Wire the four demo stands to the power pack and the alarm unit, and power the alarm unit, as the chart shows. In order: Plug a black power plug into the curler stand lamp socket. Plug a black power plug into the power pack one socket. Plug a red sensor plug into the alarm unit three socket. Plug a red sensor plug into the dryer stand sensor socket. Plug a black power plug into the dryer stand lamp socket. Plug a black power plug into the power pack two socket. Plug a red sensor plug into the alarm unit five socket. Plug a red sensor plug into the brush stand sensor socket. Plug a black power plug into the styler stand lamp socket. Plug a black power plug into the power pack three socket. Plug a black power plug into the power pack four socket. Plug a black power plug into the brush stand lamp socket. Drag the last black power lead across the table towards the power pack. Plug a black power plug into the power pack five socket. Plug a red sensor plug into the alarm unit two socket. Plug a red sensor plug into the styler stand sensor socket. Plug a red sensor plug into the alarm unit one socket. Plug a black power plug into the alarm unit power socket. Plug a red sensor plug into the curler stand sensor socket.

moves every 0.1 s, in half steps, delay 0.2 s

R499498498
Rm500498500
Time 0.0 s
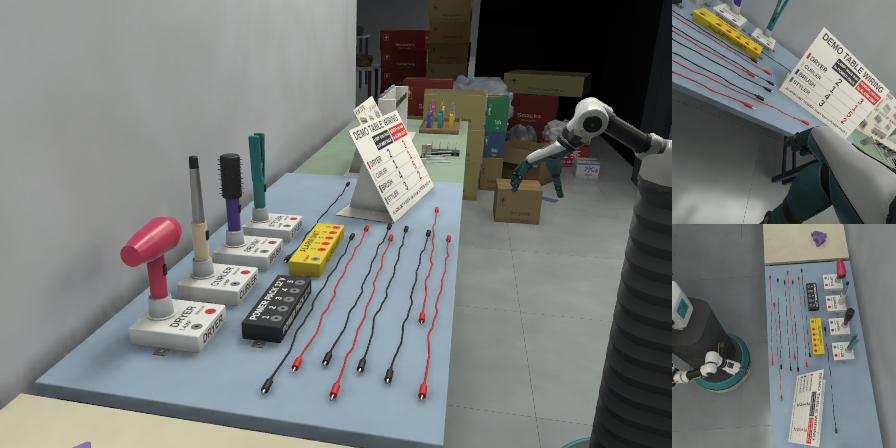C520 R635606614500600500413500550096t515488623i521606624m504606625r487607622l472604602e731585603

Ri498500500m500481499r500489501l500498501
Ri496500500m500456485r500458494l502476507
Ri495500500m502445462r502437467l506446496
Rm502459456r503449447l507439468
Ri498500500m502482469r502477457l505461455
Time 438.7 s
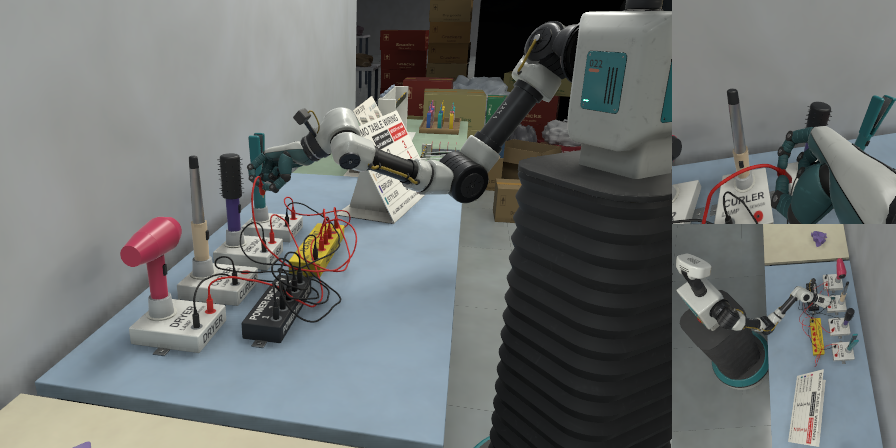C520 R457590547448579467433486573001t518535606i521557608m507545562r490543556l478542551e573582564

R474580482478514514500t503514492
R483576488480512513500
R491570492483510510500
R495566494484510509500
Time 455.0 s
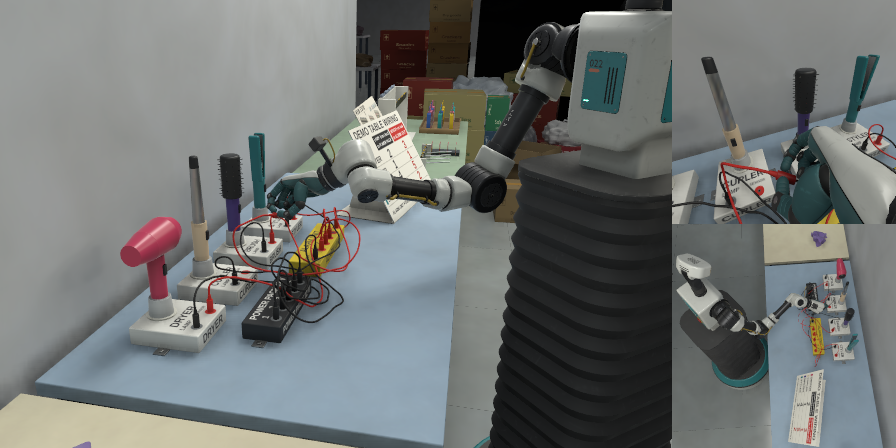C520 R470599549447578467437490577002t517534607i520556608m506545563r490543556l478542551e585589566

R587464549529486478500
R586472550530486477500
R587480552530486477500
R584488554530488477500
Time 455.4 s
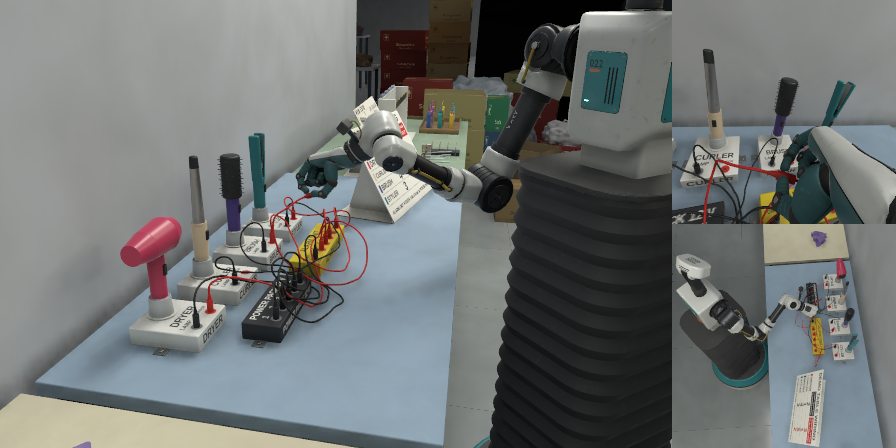C520 R491591561464592482426484566002t517534606i520556608m506546562r490543556l478542551e592592577

R582498556531488479500
R581506557531486479500
R578514556530486477500
R576522558530486477500
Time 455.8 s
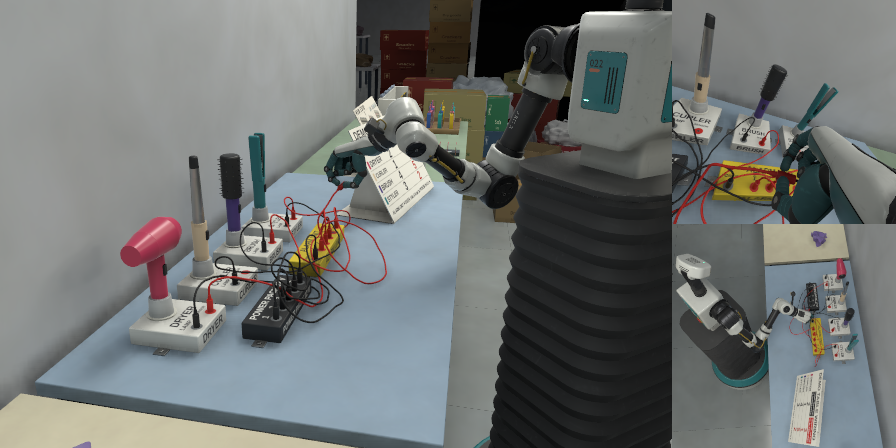C520 R506591571477597497419483556002t517534606i520557608m506546562r490543556l478542551e597593585

R571534557529488478500
R569544558529488478500t501508496i500493496l500500499
R562556556529486478500t501505498i499495498
R555568553530486480500t501504498i499496498m500499501l500500501
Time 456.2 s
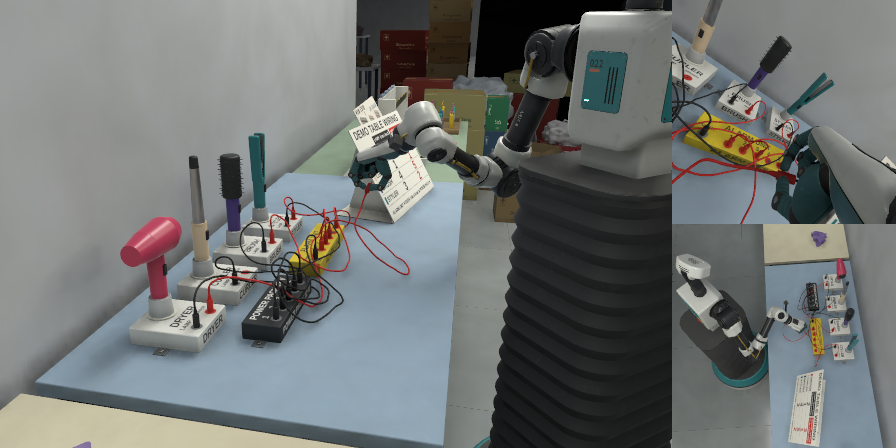C520 R522597585492598516412486544002t517534606i520557609m506546562r490543556l478542551e607590601

R545580549530486480500m500499502r500500501
R535590543529488478500
R522598536527488479500r500499501l501499501
R511602527524488482500
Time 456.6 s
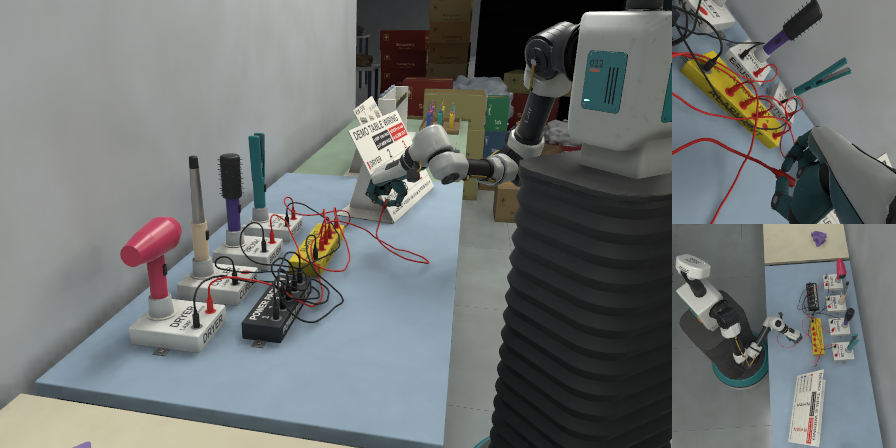C520 R535615598506592539405493532002t518534607i518557609m506544564r490543557l478542552e623586611

R500594517520490487500t500505498i501495497m500500501r500500501
R494580509516492491500t500506497i501494496m501500500r500501500
R495560504510496493500m500500499r500501499l500501499
R496540501t500507496i501493495
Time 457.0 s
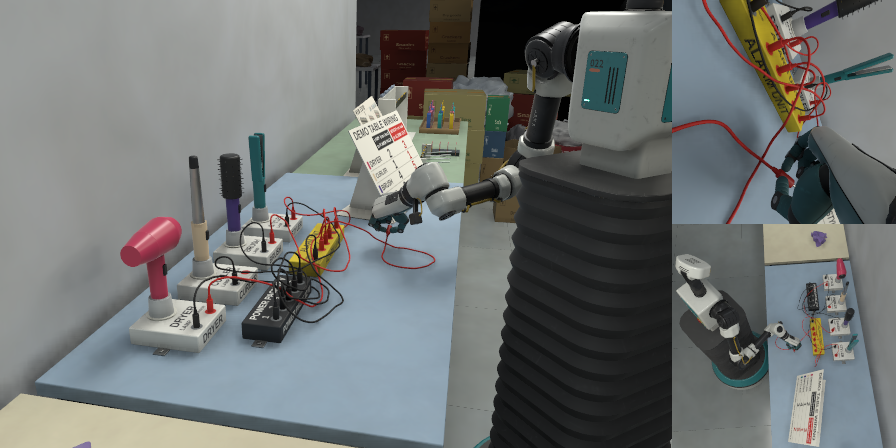C520 R536635603512584553403499524002t518534607i518557609m506544565r490542558l479541552e627590604

R498518497t500506497i501494497
R500504497t500504498i501496498
hold
Rt501505498i501495497
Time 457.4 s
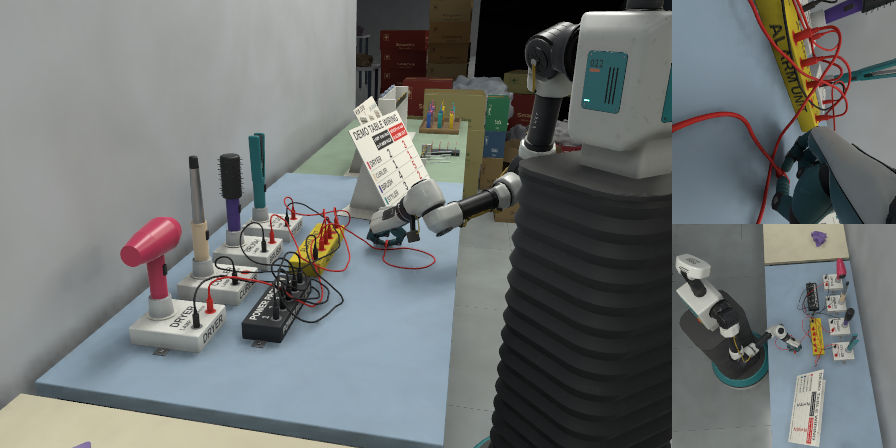C520 R535640604513583554403500524001t517534606i518556608m506544563r490543557l478542552e627591601

Rt501506498i501494497
Rt500503499i500497499
Rt500500499i501500500
Rt500498500i500502500
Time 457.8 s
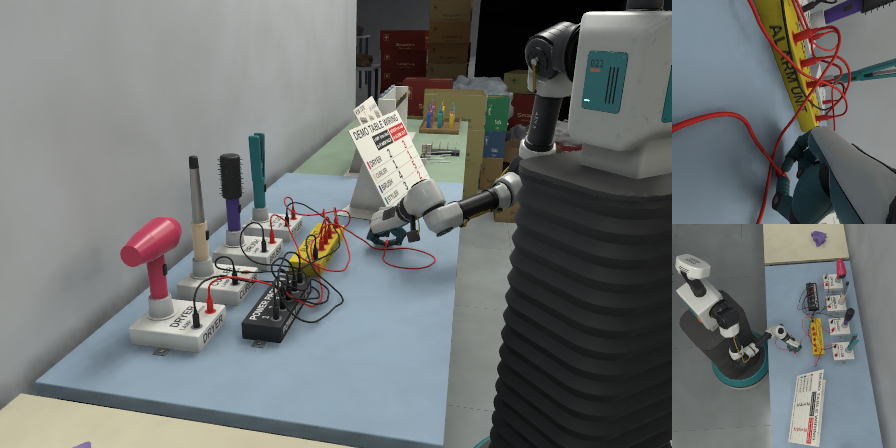C520 R535640604513583554403500524001t517534606i518556608m506544563r490543557l478542551e627591601

Rt500495501i499504500
Rt500493501i498508500m500499503r500499502l500499501
Ri499507499m500500506r500498503l500498503
Rt501499500i500504500m500500506r500499503l500499503
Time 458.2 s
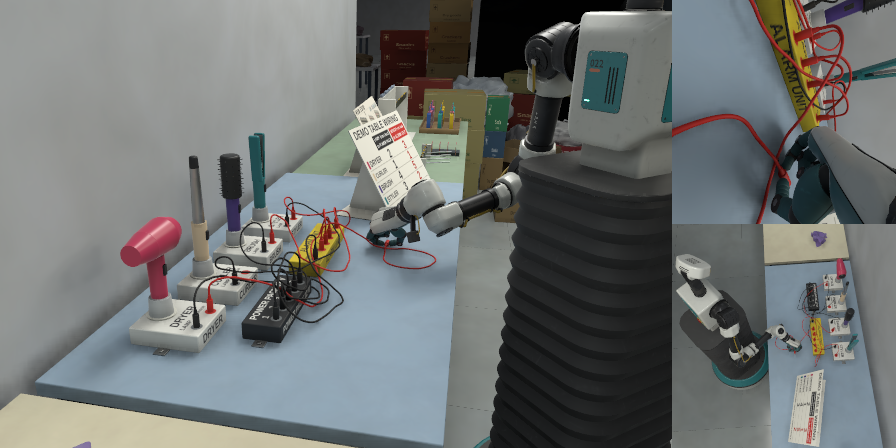C520 R535640604513583554403500524006t517531606i518559608m506544564r490543557l478542552e627591601

Ri500501500m500500506r500499506l501499505
R499494498t501502500m500500505r500499505
R499490498r500499505l501499504
R499486498m500500502l500500502
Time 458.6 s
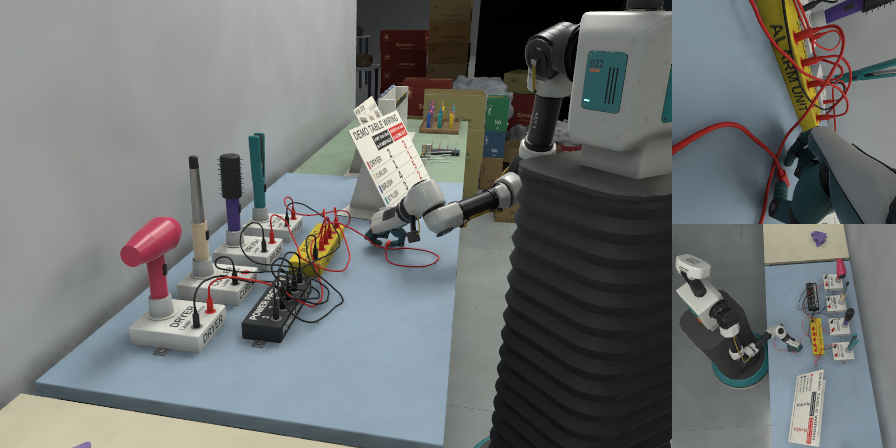C520 R535640604513583554403500524011t517529607i518565608m506544572r490541563l479540557e627591602

R500482497
R500484497l500500501
R502490499
hold
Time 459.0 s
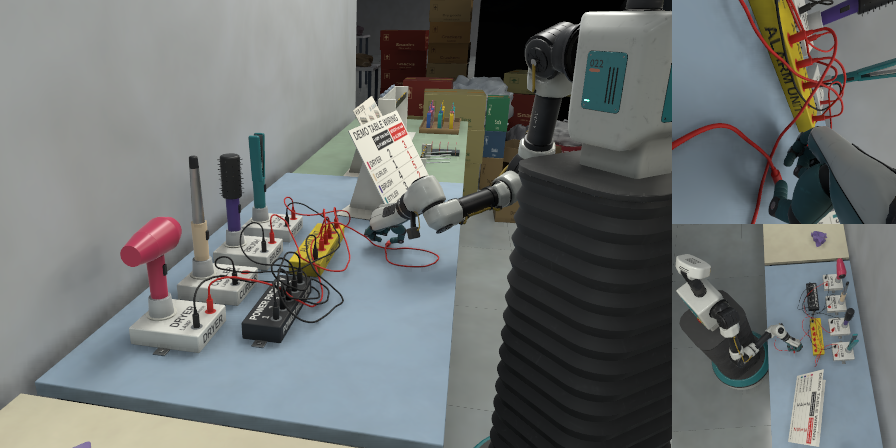C520 R535638604513583554403500524010t518529607i518565608m506544574r490540566l479539559e626590602

hold
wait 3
R496498495
hold
R498498497
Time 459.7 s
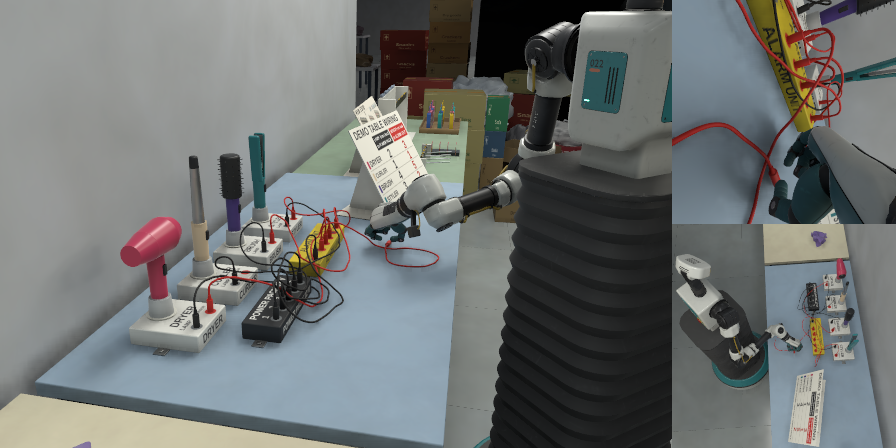C520 R535637604513583554403500524010t518530607i518565608m506544574r490540566l479539560e626590603

hold
hold
R500502500506510498500t500497500i500503500
R501504502510520497500
R503506500512526496500
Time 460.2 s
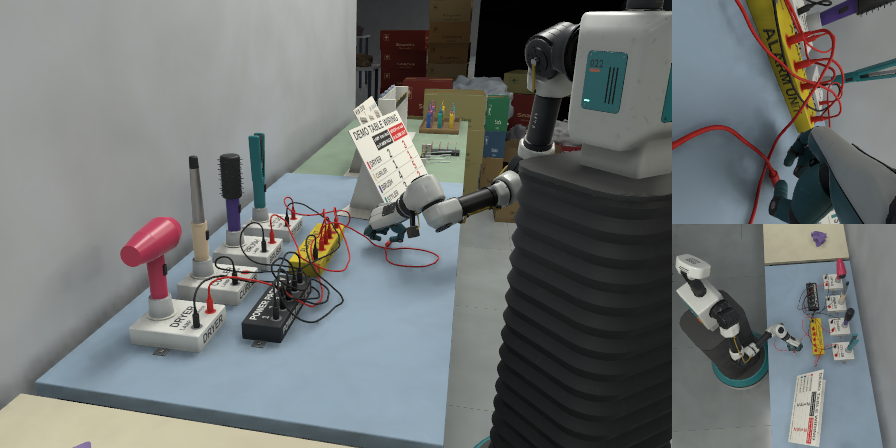C520 R535637604513583554403500524010t518530607i518565608m506544574r490540566l479539560e626591602

R503504500512526496500
R503504500509516498500
R500504500
R502510499
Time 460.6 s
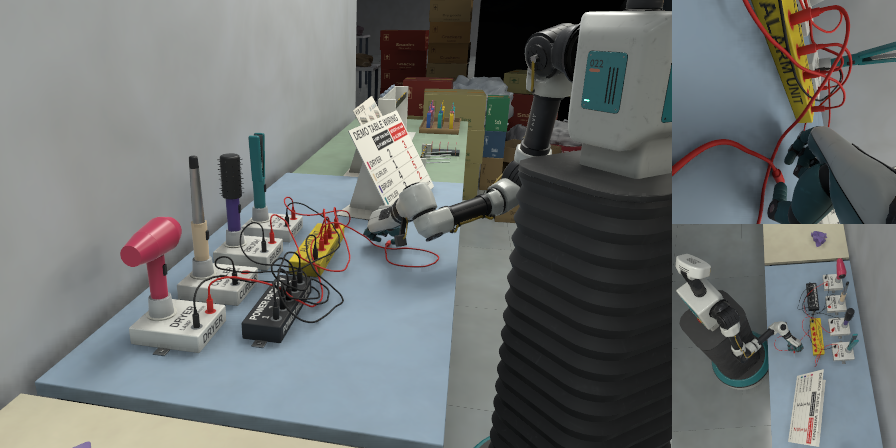C520 R536639604525578557409499541014t518527607i518568608m506544574r490540566l479539560e621594594

R502512499
R502508499
hold
Rt500499500
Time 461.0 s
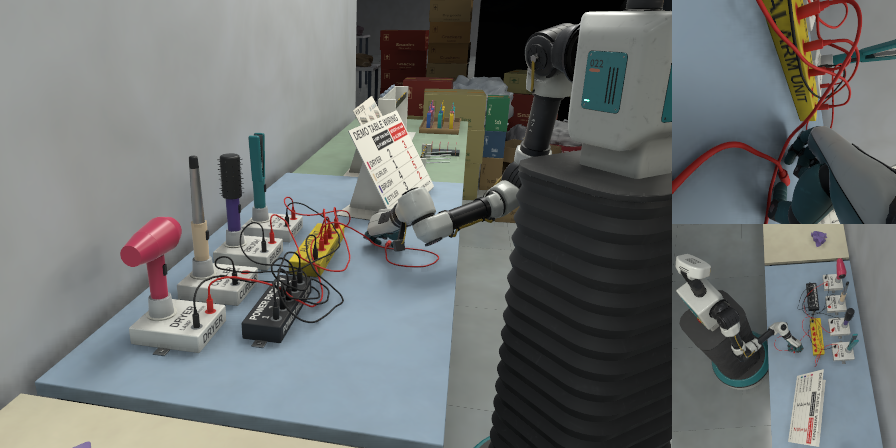C520 R536641605525578558409499541014t517527606i518568608m506544574r490540566l479539560e621594593

Rt500505500i500495500
hold
Ri500495500
R502502499i501495500
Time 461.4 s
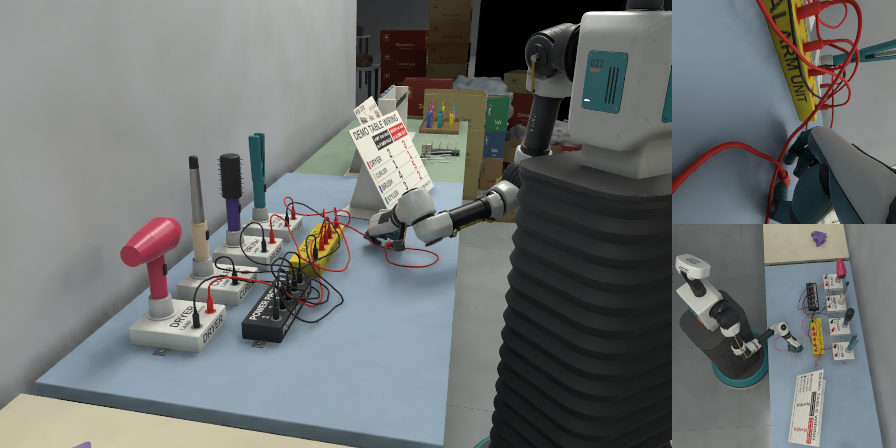C520 R536641605525578558409499541011t517529606i517566608m506544574r490540566l479539560e621594593

Ri501495500
Rt501501500i501495500
Rt500502500i500495500
Rt500503500i500495500
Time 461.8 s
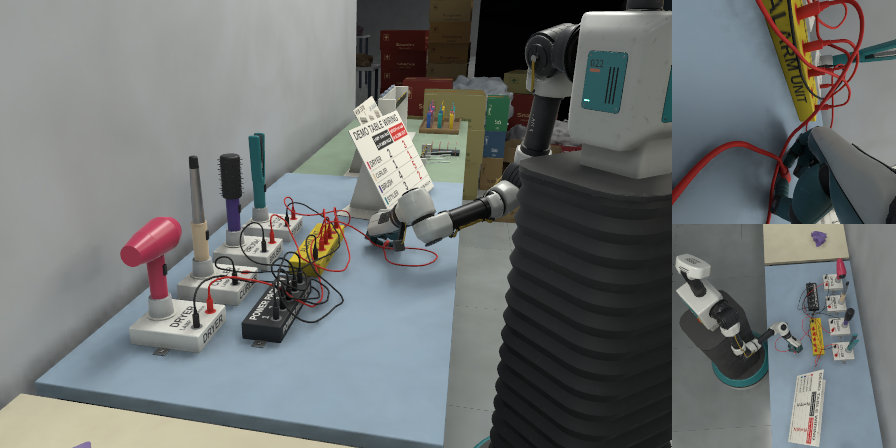C520 R536641605525578558409499541006t517532606i518561608m506544574r490540566l479539560e621594593

Rt500503500i500495500
Rt501500500i500499500
Rt501502498i501497498m500500499r500500499l500500499
Rt501505497i501494497m500500497r500500497l501500497
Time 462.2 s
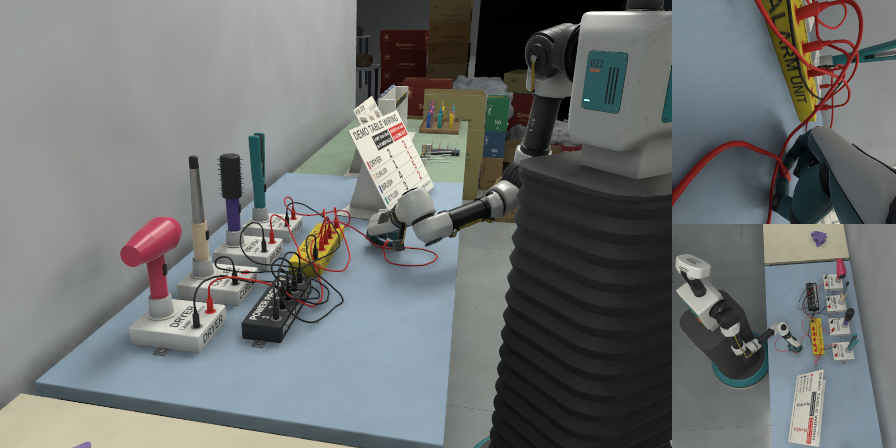C520 R536641605525578558409499541003t517534607i518558608m506544574r490540566l479539560e621594593

Rt501506497i501494497
Rt501506498i501493497m500500497r500500497l501501497
Rm500500497r500500497l500500498
Rm500500497l500500498
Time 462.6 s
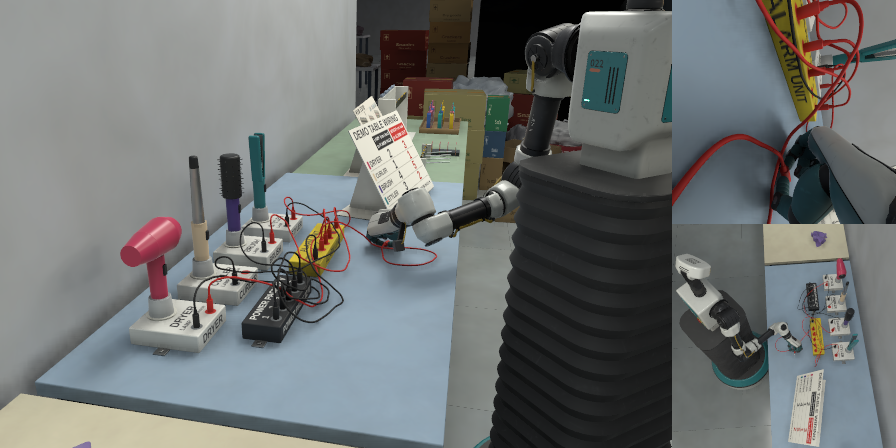C520 R536641605525578558409499541001t518534605i518558607m506544570r490540562l479540556e621594593

Rm500500497r500500497l500500498
Rm500500497l500501498
R502494499t501510495i502489495m500500497r500501497l500501498
R500482497t502514493i503486492m500500497l500501498
R498464497500500503500t501513494i502487493
R496450495496500505500t501509496i502491495m500501498r499501498l500501498
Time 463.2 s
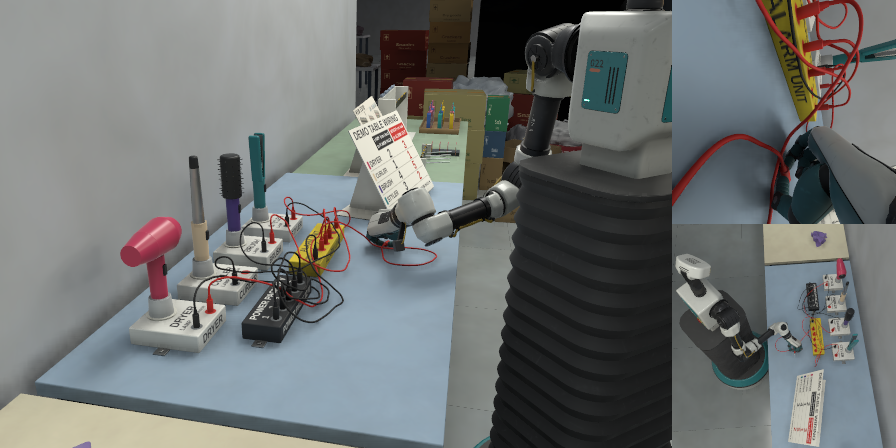C520 R536640605525578558409499541001t518534606i518557608m506544565r491541558l479541553e621594594

R494432495493502508500t500506497i499493496
R488412491488504511500t502505498r499501499
R481398485482506516500i500493496r500502499
R471394479479508519500t502508497i502492496
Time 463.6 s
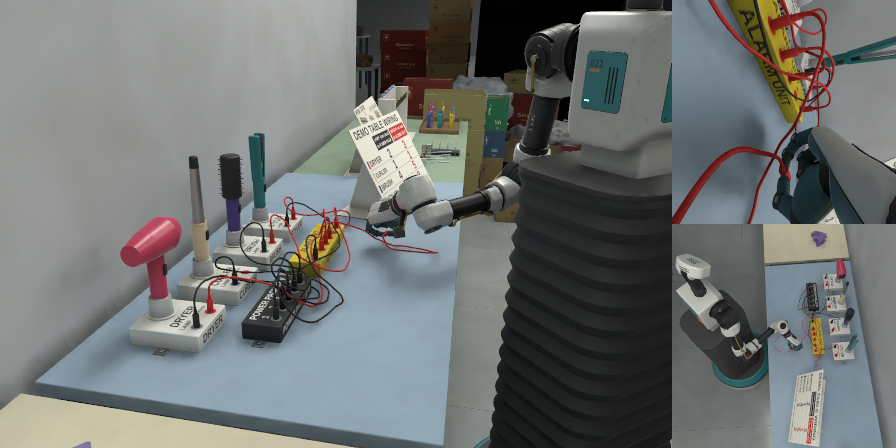C520 R535631604523580555409497542001t517535605i520557608m506545563r490541556l478542551e621593597

R465396474479508519500t500507497i501493496r500501500
R459400469477508520500i501492496
R452408463475510519500i501493496
R446414458476510521500
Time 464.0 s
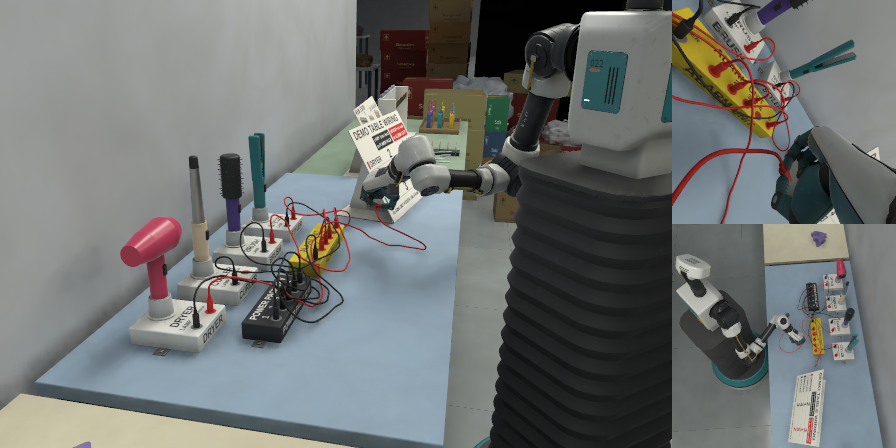C520 R528608599513590541412491547001t517535606i518557608m506545563r490543556l478542551e609589604

R438420454474510522500
R435430451474508522500
R433438451474508522500
R429446446473510523500
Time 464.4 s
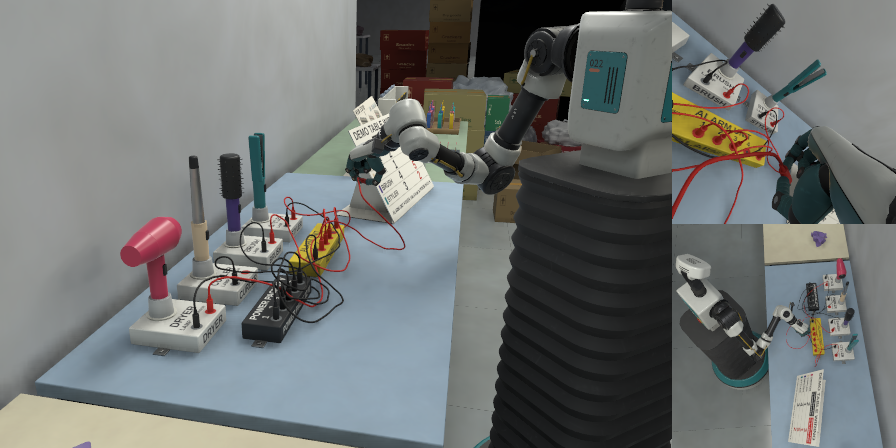C520 R516592590500598522418488555001t517535606i519557608m506545563r490543556l478542551e594588599

R425454444472510526500
R422464441472510526500
R421474439474510525500t500508496i502491495
R421484439474510525500t500510495i502490494
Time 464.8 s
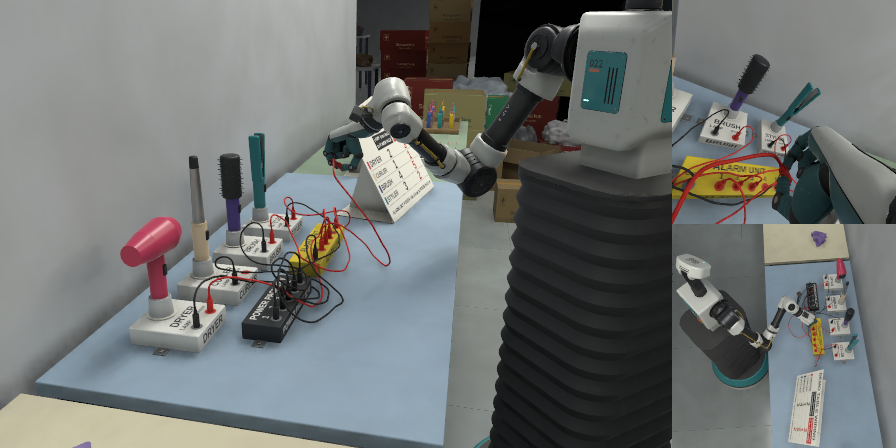C520 R500582579485599503424486563001t517535606i519557608m506545563r490543556l478542551e582586586

R418494439472510526500t500511494i502488493
R418504439472510526500t501512494i502487492
R422516441474508525500t502514493i502486491
R424526442474508525500t503514493i503485490
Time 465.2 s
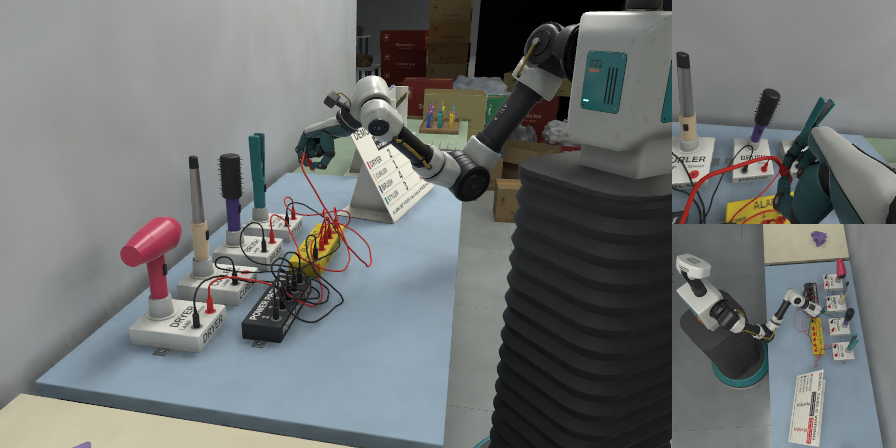C520 R484579567470595488431487571001t516535605i519557608m506545563r490543556l478542551e577585576

R426538443474510525500
R429550446475510524500
R437564450475508524500
R445576457477508523500
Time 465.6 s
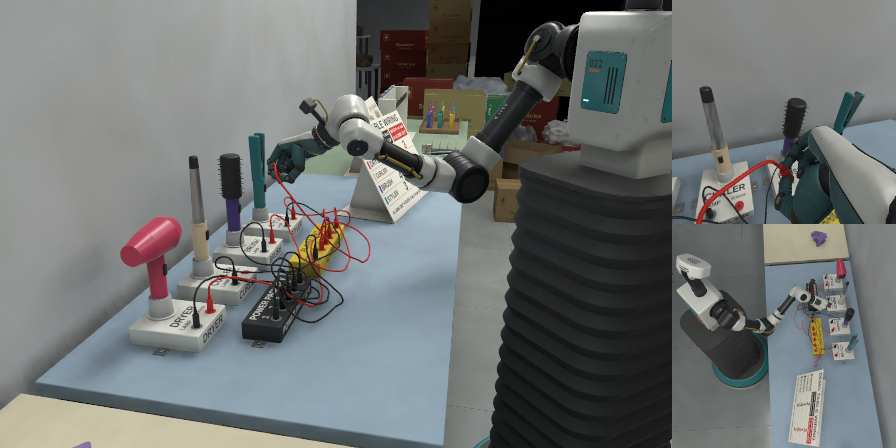C520 R464586552451583472438490578000t515536605i518556608m506545563r490543556l478542551e574583564

R453584465477508520500
R465586474480506517500
R480582483484506515500
R490576490485504514500
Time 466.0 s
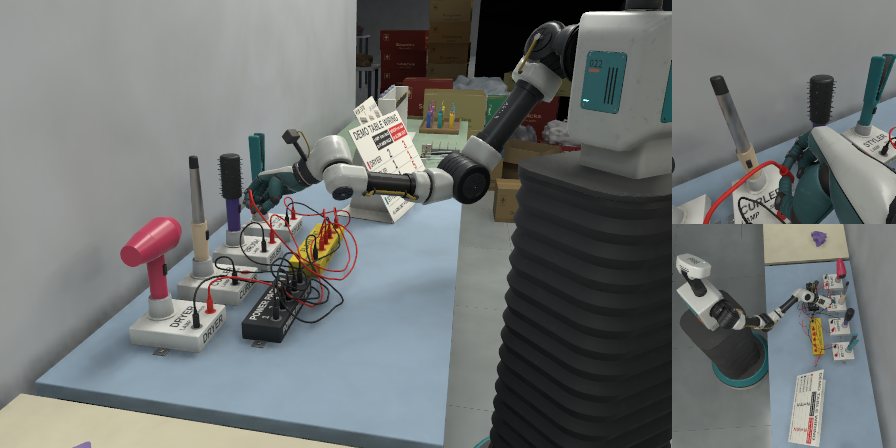C520 R452601544439570463444495583000t515536605i518556608m506545563r490543556l478542551e573581559

R496562495490502510500
R503548500495502506500
R503526500t503512494i503487491
R506512501500500500500t502507497i502491494m500500499
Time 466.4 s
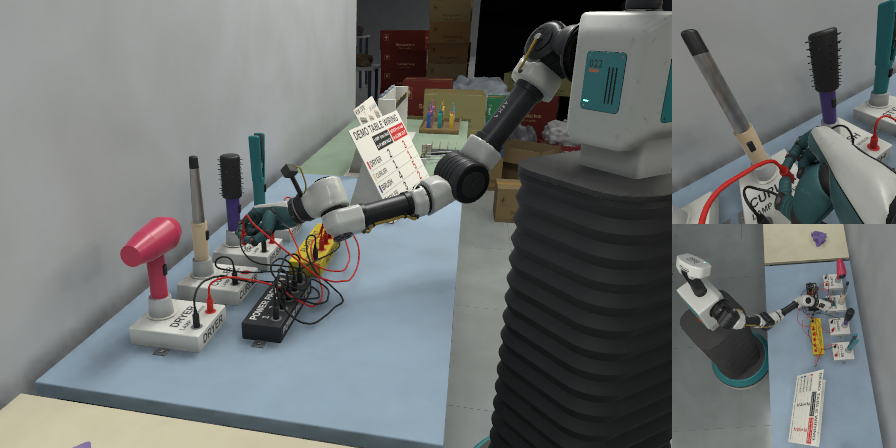C520 R449615541433562459446498584000t515536605i518556608m506545563r490543556l478542551e572581559

R503498500t502505498i502492495
hold
Ri501493495
hold
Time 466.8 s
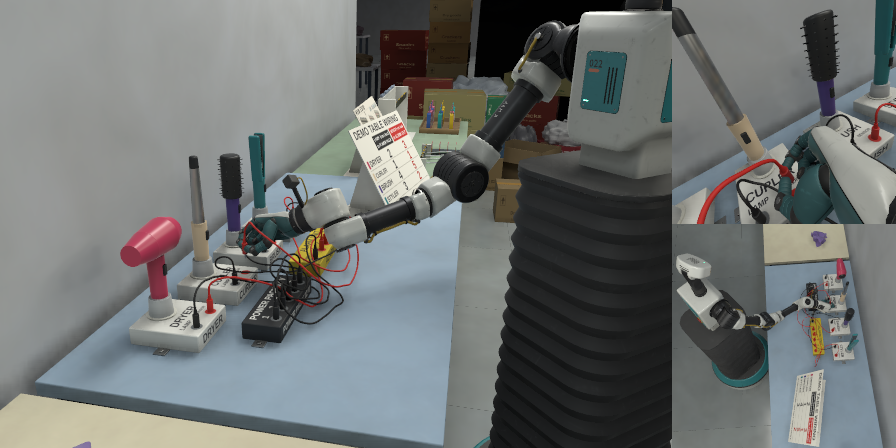C520 R449618541432561459447498585000t515535605i519557608m506545562r490543556l478542551e572581559

hold
R504496499
R506494501
hold
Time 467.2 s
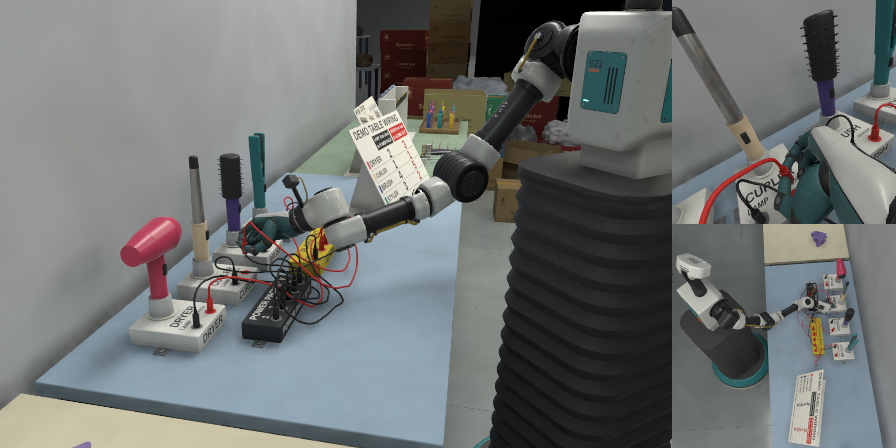C520 R449618541432561459447498585001t515535605i518557608m506545562r490543556l478542551e572581559

hold
hold
hold
R502506499498496497500
R499514498495492494500
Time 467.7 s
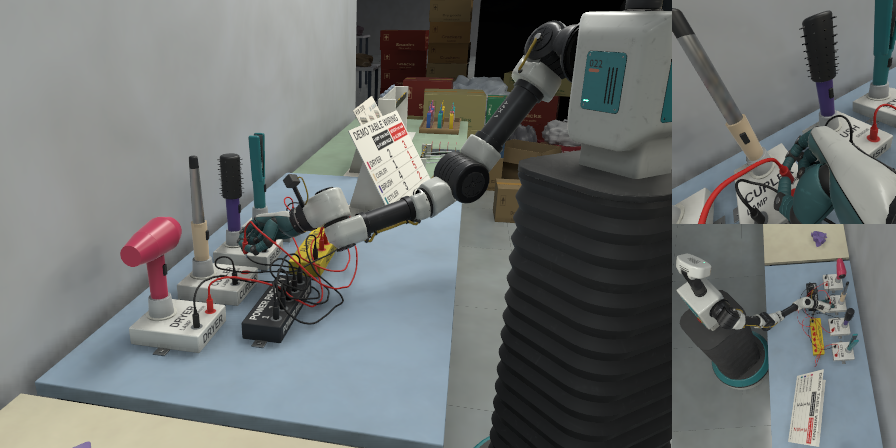C520 R449618542432561459447498585001t515535605i518557608m506545562r490543556l478542551e572581559

R499518498494492495500
R499518498495492496500
R500516497496494495500
R500512497
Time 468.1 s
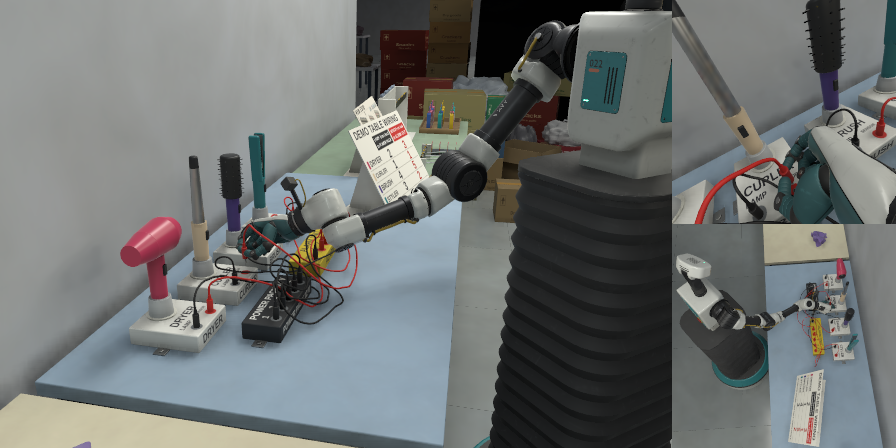C520 R449622541436561453443503582001t515535605i518557608m506545562r490543556l478542551e571580560

R502506496
R503502498
hold
R503498500
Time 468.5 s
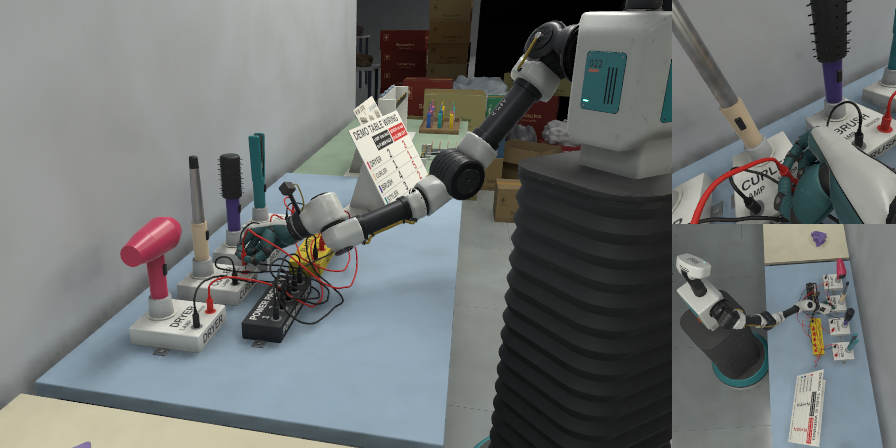C520 R449625541438562451441505581001t515535605i518557608m506545562r490543556l478542551e570579559

hold
R503496500
hold
R503498500
R503504500
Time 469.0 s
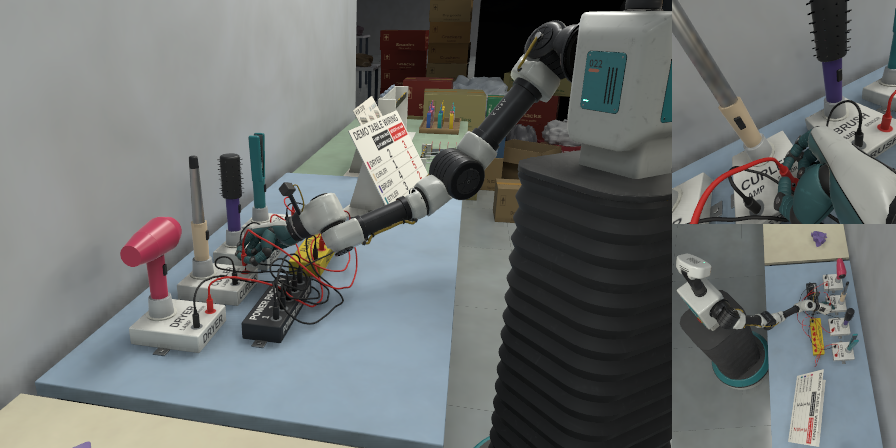C520 R449625541438562451441505581001t515535605i518557608m506545562r490543556l478542551e570579559

R503506500
R502504499
R502504499
R503502500
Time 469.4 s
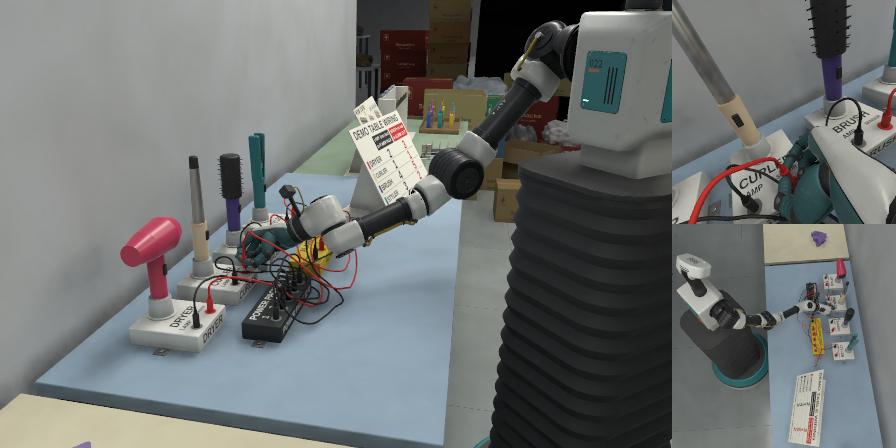C520 R449627541438562452441505581001t515535605i518557608m506545562r490543556l478542551e569579559

R506504501
R506506501t501506498i502491495
Rt500508497i502489494
Rt501509496i503488493
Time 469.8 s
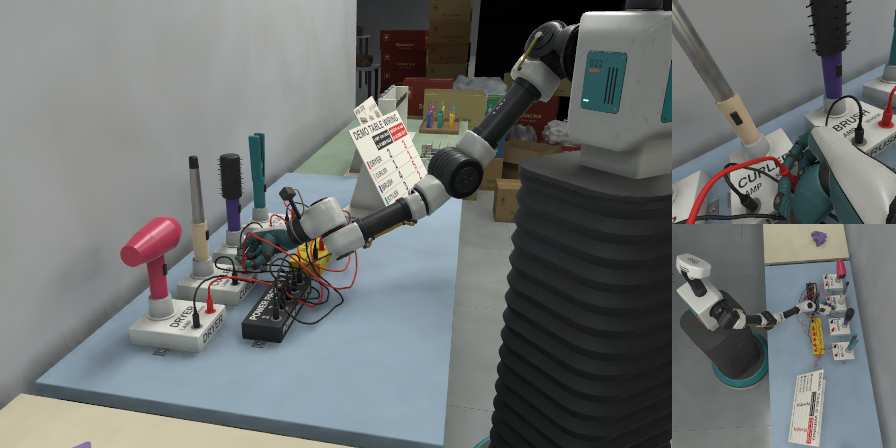C520 R449628541438562452441505581001t516535605i518557608m506545562r490543556l478542551e569578559

Rt501511495i503487492
Rt501512495i503486491
Rt501513494i503485490
R506504501t502515492i504483488m500500501
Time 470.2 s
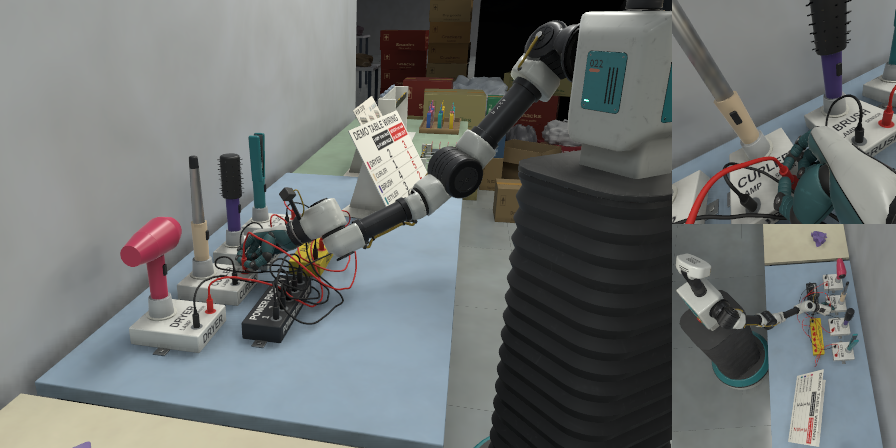C520 R448628541438562451441505581000t515535605i519557608m506545562r490543556l478542551e568578559

R506506501498500501500t503519490i504481486
R507510502t503520489
R508514504498500501500i504480485
R510516503
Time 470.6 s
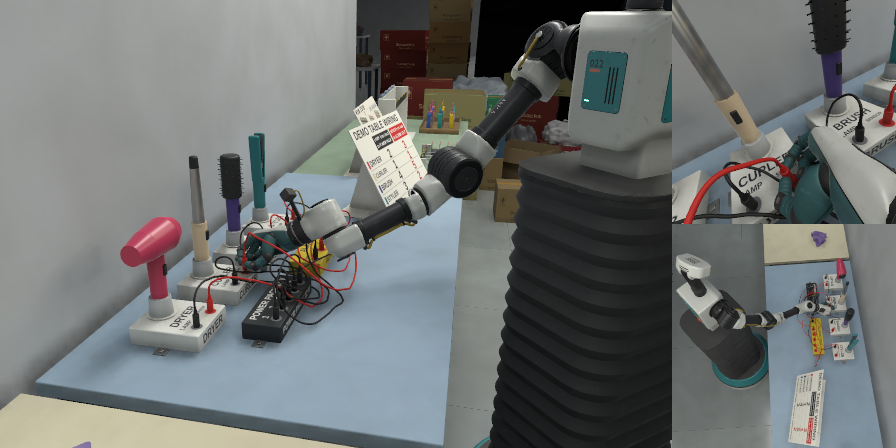C520 R449629541438561451441505581000t514536605i519556607m506545563r490543556l478542551e568578559

R510522503500500500500
R511526504500500500500
R511530504t506520489i504482487
R511536504
